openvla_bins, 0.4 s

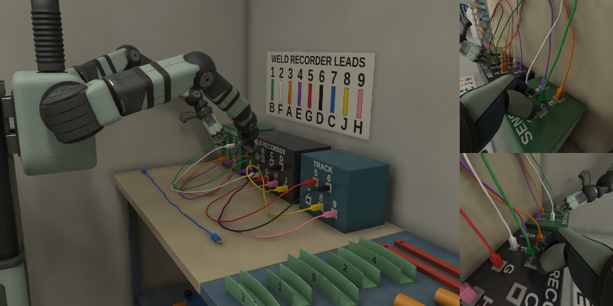R 87 16 1416, 54 71 46, -45 -22 87, 3, tips 13 28 104, 13 49 105, 6 37 53, -8 36 47. L -35 -41 1649, 42 65 63, -38 -50 77, 3, tips 14 -29 104, 13 -51 105, 6 -38 53, -8 -36 47. Base. Camera 466, 0 -97 -24

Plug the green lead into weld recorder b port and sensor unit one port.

135 127 129 128 127 128 0 131 146 114 133 111 112 128 129 128 128 128 128 134 127 133 128 128 128 0 132 109 114 133 146 113 128 128 128 128 128 128 128 128 128
